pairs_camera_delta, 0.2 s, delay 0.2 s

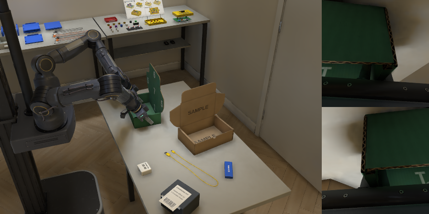R -58 81 1806, 56 58 58, -30 -52 80, 9. L -128 -42 1996, 54 53 65, -34 -57 75, 15. Base. Camera 1085, -2 -84 -55

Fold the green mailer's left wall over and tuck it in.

R: position x=-1 y=+4 z=+3 rotation rx=+0.1 ry=+0.0 rz=+0.0 grip=-9 | L: position x=-1 y=+15 z=+13 rotation rx=+1.5 ry=-1.9 rz=+0.0 grip=-3 | base forward=+0 left=+0 turn_left=+0.0
